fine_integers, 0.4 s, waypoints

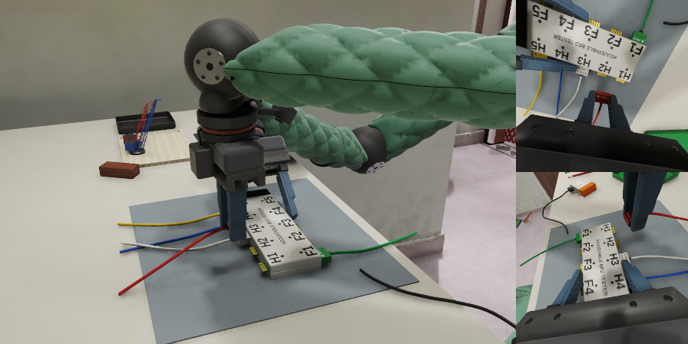R 907 -184 28, 15 75 -64, 98 -19 0, 69. L 989 -127 62, 0 0 -100, 11 99 0, 23. Camera 1218 360 362, -44 -81 -39, -87 49 -2
90735,-18372,2763,-18819,-15537,-8878,6948,98928,-12679,6242,-1716,-31336,-22,2345

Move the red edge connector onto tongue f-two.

90713,-18325,2675,-18815,-15555,-8841,5953,95748,-11047,10732,8351,-30284,-50,46
